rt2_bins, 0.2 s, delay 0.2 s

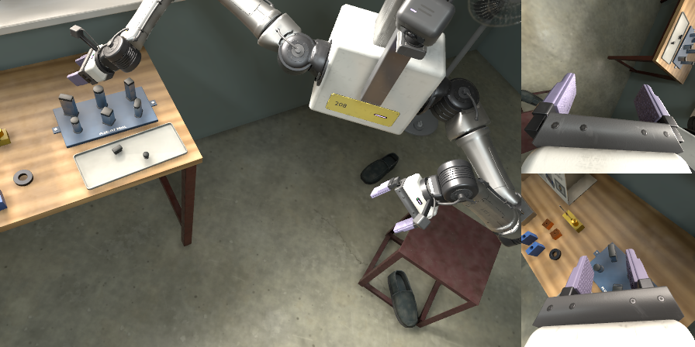R 207 -819 224, 8 -79 -61, -99 -10 0, 53. L 427 83 318, 17 -54 -83, -51 -77 39, 94. Camera 968 -264 1175, -53 2 -85, -22 96 16

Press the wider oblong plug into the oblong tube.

1 128 128 128 128 128 128 112 128 128 128 128 128 128 0
